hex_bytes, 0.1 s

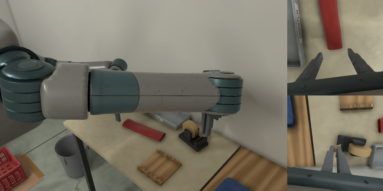R 212 806 842, 0 100 0, -59 0 81, 10. L -149 855 1048, 0 100 0, -56 0 -83, 80. Base. Camera 916, -4 58 81, 100 6 0

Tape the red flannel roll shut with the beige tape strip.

80180B7F7800800800FFF800800800800800800608800800800
